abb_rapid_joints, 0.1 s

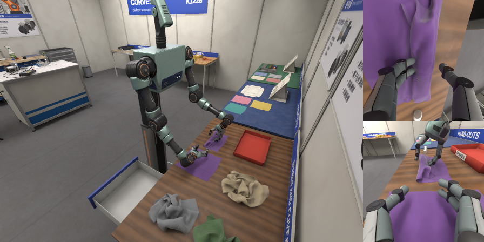R joints 10 -3 37 75 -76 -42, 363 15 850, 0 95 -31, 100 0 0, 60, tips 0 -39 146, 12 37 146, -12 37 146. L joints 15 -2 57 -1 -97 1, 375 222 830, -42 0 -91, -91 0 42, 50, tips 0 41 151, 12 -26 150, -12 -26 150. Torso joints 923. Base. Camera 744 -845 1716, -46 70 -55, 84 54 -2
T_ROB_R: MoveAbsJ [9.9,-2.9,36.6,74.8,-75.5,-41.7], vmax, fine, tool0;
T_ROB_R: g_MoveTo 59.6;
T_ROB_R: Set_thumb [0.0,-39.2,145.6];
T_ROB_R: Set_index [11.5,37.5,146.4];
T_ROB_R: Set_middle [-11.5,37.5,146.4];
T_ROB_L: MoveAbsJ [14.9,-1.7,56.8,-1.1,-96.5,1.1], vmax, fine, tool0;
T_ROB_L: g_MoveTo 50.5;
T_ROB_L: Set_thumb [0.0,41.5,150.7];
T_ROB_L: Set_index [11.5,-25.8,150.4];
T_ROB_L: Set_middle [-11.5,-26.4,150.2];
Set_torso [923.0];
Set_base [0.0,0.0,0.0];

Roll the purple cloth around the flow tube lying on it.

T_ROB_R: MoveAbsJ [10.6,-2.9,35.5,74.8,-75.3,-41.8], vmax, fine, tool0;
T_ROB_R: g_MoveTo 60.2;
T_ROB_R: Set_thumb [0.0,-39.5,145.6];
T_ROB_R: Set_index [11.5,38.5,146.3];
T_ROB_R: Set_middle [-11.5,37.2,146.3];
T_ROB_L: MoveAbsJ [12.2,-1.8,61.7,-1.5,-96.3,1.1], vmax, fine, tool0;
T_ROB_L: g_MoveTo 126.1;
T_ROB_L: Set_thumb [0.0,74.6,146.0];
T_ROB_L: Set_index [11.5,-77.3,144.7];
T_ROB_L: Set_middle [-11.5,-76.4,145.1];
Set_base [0.1,-0.2,0.0];
